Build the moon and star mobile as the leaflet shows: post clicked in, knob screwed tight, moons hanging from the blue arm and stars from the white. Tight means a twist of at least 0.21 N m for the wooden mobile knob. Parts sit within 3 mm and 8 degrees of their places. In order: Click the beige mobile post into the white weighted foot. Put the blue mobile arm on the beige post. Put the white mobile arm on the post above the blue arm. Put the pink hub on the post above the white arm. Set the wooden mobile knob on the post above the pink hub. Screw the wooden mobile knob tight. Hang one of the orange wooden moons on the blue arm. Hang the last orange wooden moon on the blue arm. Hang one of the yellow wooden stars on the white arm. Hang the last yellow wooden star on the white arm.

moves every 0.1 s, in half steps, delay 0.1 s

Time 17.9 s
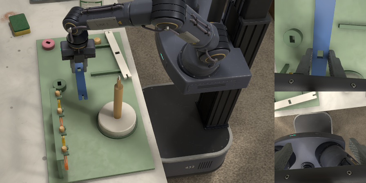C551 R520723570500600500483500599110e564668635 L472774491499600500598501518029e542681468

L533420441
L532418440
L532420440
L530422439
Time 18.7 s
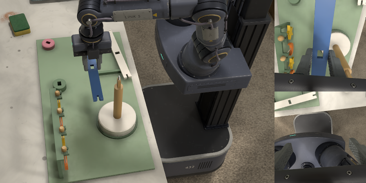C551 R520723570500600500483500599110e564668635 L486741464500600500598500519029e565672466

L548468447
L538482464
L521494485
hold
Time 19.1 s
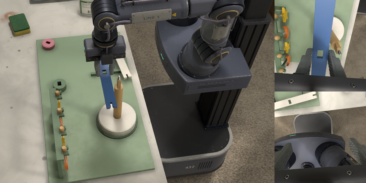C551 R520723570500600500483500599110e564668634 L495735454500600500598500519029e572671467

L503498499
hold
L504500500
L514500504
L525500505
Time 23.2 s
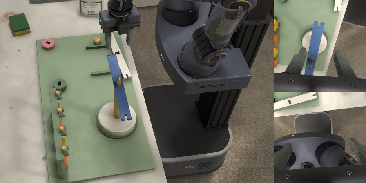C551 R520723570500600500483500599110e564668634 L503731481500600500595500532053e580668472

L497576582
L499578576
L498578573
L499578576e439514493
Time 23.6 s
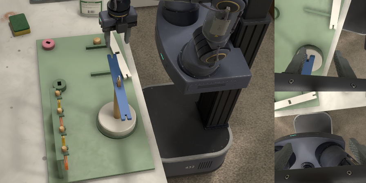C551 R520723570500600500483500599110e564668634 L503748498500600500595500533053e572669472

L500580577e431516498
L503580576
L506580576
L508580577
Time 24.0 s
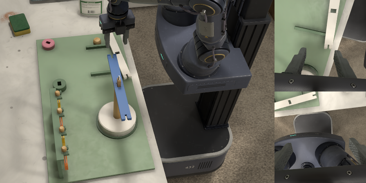C551 R520723570500600500483500599110e564668634 L502765515500600500595500533053e556672473

L507578574
L508572568
L507554551
L505532531
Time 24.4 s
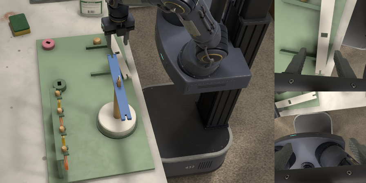C551 R520723570500600500483500599110e564668635 L503782530500600500595500533053e540677481

L503512511
hold
hold
hold
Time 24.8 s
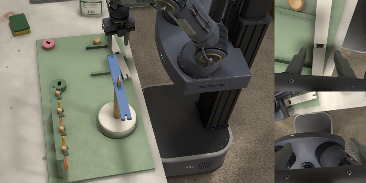C551 R520723570500600500483500599110e564668635 L504785533500600500595500533053e539678482

L501514498500502500500
L501532498
L501544498
L503544499
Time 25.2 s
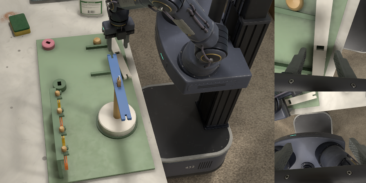C551 R520723570500600500483500599110e564668635 L503790532500600500595500532053e535680483

L503536499
L503520499
L503506499500500500500
hold
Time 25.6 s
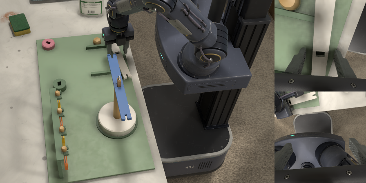C551 R520723570500600500483500599110e564668635 L504796532500600500595500532053e532682484

hold
L500500500500500500460
L500500500500500500460
L503498499500500500460
L503498499
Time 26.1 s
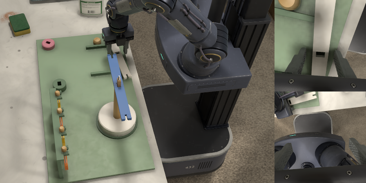C551 R520723570500600500483500599110e564668635 L504796532500600500595500532046e532682484

L503498499500500500460
L500500500500500500468
hold
hold
hold
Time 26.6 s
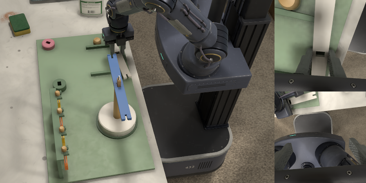C551 R520723570500600500483500599110e564668635 L503796532500600500595500532029e532682484

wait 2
L503488499
L502476497500498500500
L501460487500488500500
L500446472499474502500
L500426458500460500500
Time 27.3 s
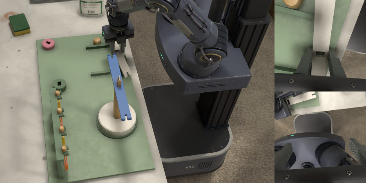C551 R520723570500600500483500599110e564668635 L503790530500600500593500538029e539678481

L500414449500452500500
L501410444500450500500
L501408440498448499500
L500408437498448499500
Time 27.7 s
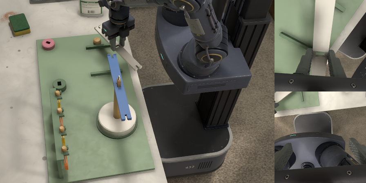C551 R520723570500600500483500599110e564668635 L503771519500600500574500567029e557671476

L500412437500448500500
L501414436500448500500
L504416430498448499500
L506424424498450499500
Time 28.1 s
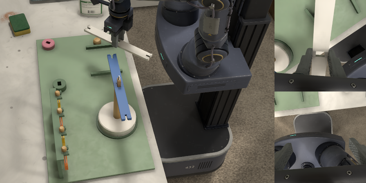C551 R520723570500600500483500599110e564668634 L503753505500600500543500590029e572668474

L505432417500450500500
L502444408500448500500
L499456401498448499500
L497470396498450499500
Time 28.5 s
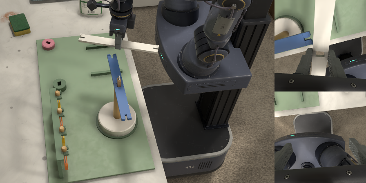C551 R520723570500600500483500599110e564668635 L504739487500600501506499600029e580667473

L496480397498456499500
L497490419500474500500
L497494440
L499496471497500501500
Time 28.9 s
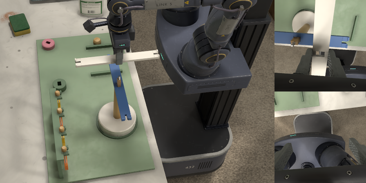C551 R520723570500600500483500599110e564668635 L503736467500600501480499598029e580668473

L501498491
hold
hold
hold
hold
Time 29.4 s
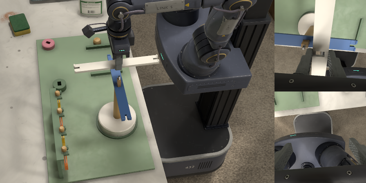C551 R520723570500600500483500599110e564668635 L503735465500600500480500598029e580668473

L502498504
L501498505
hold
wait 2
L505500487
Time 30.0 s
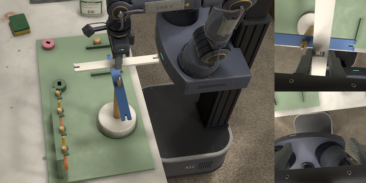C551 R520723570500600500483500599110e564668634 L503735465500600500480500598029e580668473

L508502472
L510504460502500501500
L511508455
L509520470
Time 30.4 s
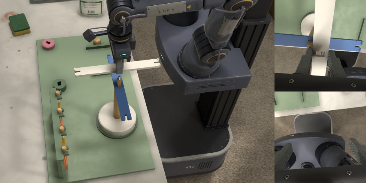C551 R520723570500600500483500599110e564668635 L504736459500600501481499598029e581668472

L504532489
L501532498
L502526501
L502528501
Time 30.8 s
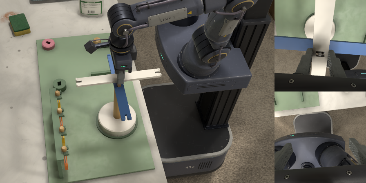C551 R520723570500600500483500599110e564668635 L505743456500600500481500598029e580668472

L502532501
L502526501
L502514501
L502504501
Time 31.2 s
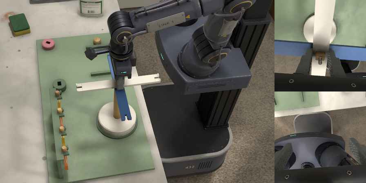C551 R520723570500600500483500599110e564668635 L505749456500600500481500598029e578668471

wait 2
L502502501500500500540
L502502501500500500540
L502502501500500500540
L502502501500500500540
L502500501500500500540
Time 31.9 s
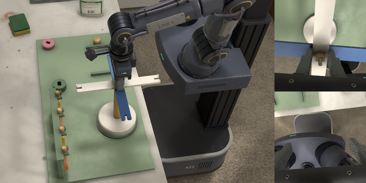C551 R520723570500600500483500599110e564668635 L505749456500600500481500598039e578668471

L502498501500500500527
hold
hold
L502490501
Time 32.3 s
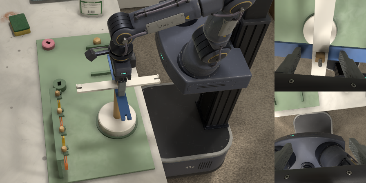C551 R520723570500600500483500599110e564668634 L505749456500600500481500598073e578668471

L502476501
L495456504
L486440508
L463446520
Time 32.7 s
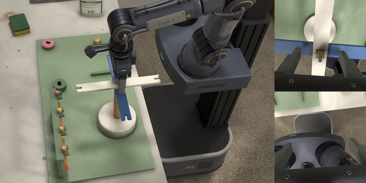C551 R520723570500600500483500599110e564668634 L504742456500600500481500598073e579668472

L437466535
L419492549
L416512559
L419526568
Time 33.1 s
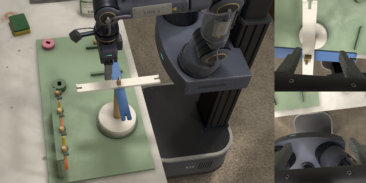C551 R520723570500600500483500599110e564668635 L490737464500600500481500598073e565670471

L428536573
L437542579e430522507
L443546580
L447546580
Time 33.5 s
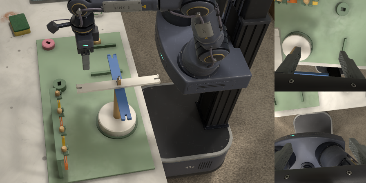C551 R520723570500600500483500599110e564668635 L474745480500600500481500598073e549675473

L452548581
L452552583
L453554582
L454554584
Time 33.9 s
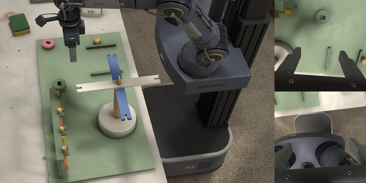C551 R520723570500600500483500599110e564668635 L463757497500600500481500598073e535681479

L456554585
L457554584
L455554583
L455554583
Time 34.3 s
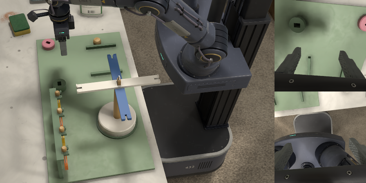C551 R520723570500600500483500599110e564668635 L453768515500600500481500598073e522690490

L453554582
L453552582
L452552581
L458546570
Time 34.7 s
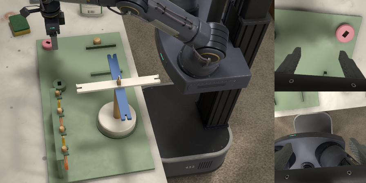C551 R520723570500600500483500599110e564668635 L442780533500600500481500598073e510704504

L467536550
L480520533
L492508514
hold
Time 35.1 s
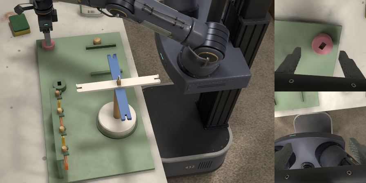C551 R520723570500600500483500599110e564668635 L436787543500600500481500598073e506713512

hold
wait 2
L502498497
hold
hold
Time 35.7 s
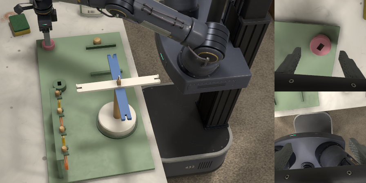C551 R520723570500600500483500599110e564668635 L435787543500600500481500598073e506713511

L501498498
hold
hold
L503508499
L502520501
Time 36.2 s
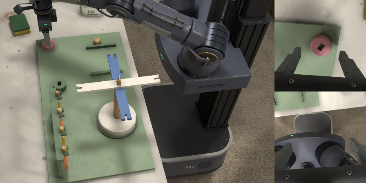C551 R520723570500600500483500599110e564668635 L435788543500600500481500598073e506713511

L502534501
L502542501
L502540501
L503530499
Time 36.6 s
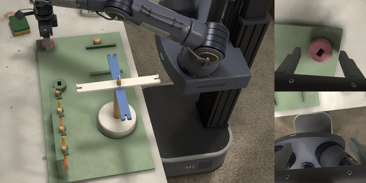C551 R520723570500600500483500599110e564668635 L435796543500600500481500598073e504717512

L501516498
L501510498
L503504499
hold
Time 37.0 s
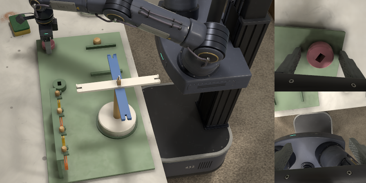C551 R520723570500600500483500599110e564668635 L435799543500600500481500598073e504718512

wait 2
L501498498500500500460
L501498498500500500460
L503498499500500500460
hold
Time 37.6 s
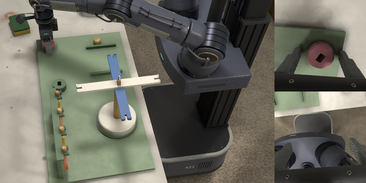C551 R520723570500600500483500599110e564668635 L435799543500600500481500598073e504718512

hold
L503498499500500500460
L501498498500500500460
L501498498500500500490
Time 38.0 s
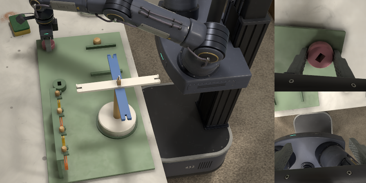C551 R520723570500600500483500599110e564668635 L435799543500600500481500598048e504718512

L503500499500500500490
L503500499500500500490
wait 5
L503488499
L504476498
L518464485
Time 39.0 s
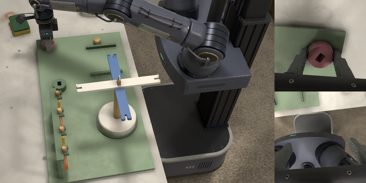C551 R520723570500600500483500599110e564668635 L435798543500600500481500598048e504717512

L535458469e520444458
L552446452500504500500e535424442
L563438445500510500500e544418438
L569432439500520500500
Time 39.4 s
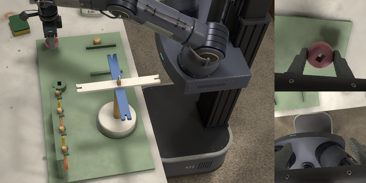C551 R520723570500600500483500599110e564668635 L444788536500600500483500599048e512701501

L568434441498530499500
L567434442499536497500
L568434441499538497500
L569432439501538498500
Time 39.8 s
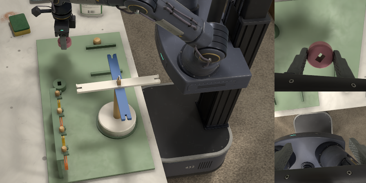C551 R520723570500600500483500599110e564668635 L458774523500600500505500600048e525687488

L568434441500538500500
L568432441498538499500
L568434441498538499500
L568434441501538498500
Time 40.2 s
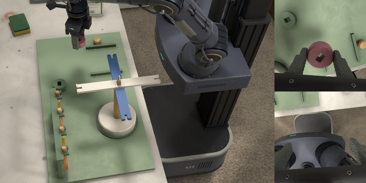C551 R520723570500600500483500599110e564668635 L472760511499600500532501595048e543677478

L568434441501538498500
L569434436499538497500
L569438436498538499500
L567442435498538499500
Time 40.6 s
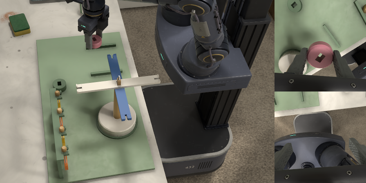C551 R520723570500600500483500599110e564668635 L487747498500600500557500582048e562671472

L568446433500536500500
L569454427501526498500
L569462420499516497500
L567476416498508499500
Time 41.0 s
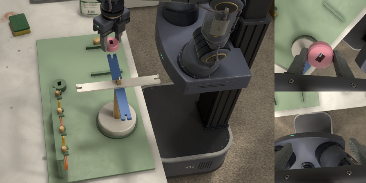C551 R520723570500600500483500599110e564668634 L501736483500600500574500567048e580668472

L560488415
L548496428
L533502450
L516502473
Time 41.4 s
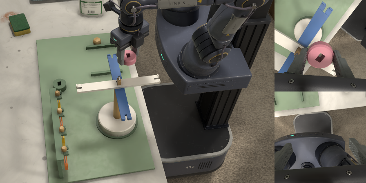C551 R520723570500600500483500599110e564668634 L513734467500600500576500566048e591667476

hold
L503498499500500500500
L502498501
hold
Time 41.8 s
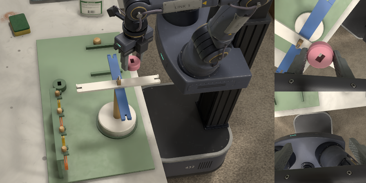C551 R520723570500600500483500599110e564668635 L514735464500600499576500566048e591667476

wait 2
L501500503
hold
L501500503
hold
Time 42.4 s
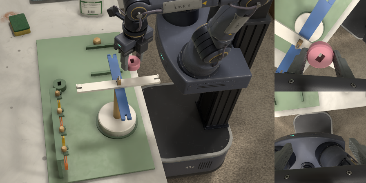C551 R520723570500600500483500599110e564668635 L514735465500600500575500566048e591667476

hold
hold
L492500490
L479500480
L466502468
